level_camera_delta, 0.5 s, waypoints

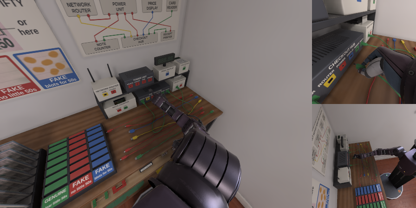R 17 562 615, -38 79 49, 81 3 58, 0, tips 14 31 104, 13 48 105, 6 37 53, -9 36 47, -18 35 43. Base. Head -52 45. Camera 623, 0 71 71, 100 0 0

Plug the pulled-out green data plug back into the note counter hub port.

R501547513505516499500t501510497i502489496m500500501r500500500l500500500 B500500500 E501500
